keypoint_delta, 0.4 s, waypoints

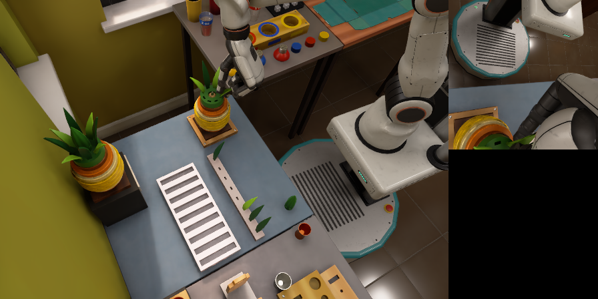R 32 773 617, -49 86 -11, 84 44 -31, 0, tips 21 53 177, 24 75 179, 9 64 89, -14 61 80, -31 59 72. Base. Camera 982, 3 88 48, 100 -4 0

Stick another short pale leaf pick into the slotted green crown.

R502498499497498502505502499t500494499i498512500m500500503r500499502l501499502 B500500500
